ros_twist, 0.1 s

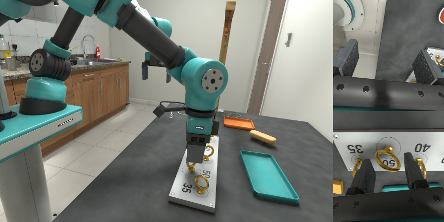R 740 -68 81, -1 0 -100, -18 98 0, 51. L 519 262 200, 0 0 -100, 100 1 0, 94. Camera 773 -498 331, -24 91 -33, 96 28 6

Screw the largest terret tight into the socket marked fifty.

right_twist: {linear: {x: -0.002, y: 0.003, z: 0.001}, angular: {x: 0.02, y: -0.08, z: 0.26}}
right_gripper: {position: 0.011}
left_twist: {linear: {x: 0.000, y: 0.000, z: 0.000}, angular: {x: 0.00, y: 0.00, z: 0.00}}
left_gripper: {position: 0.094}
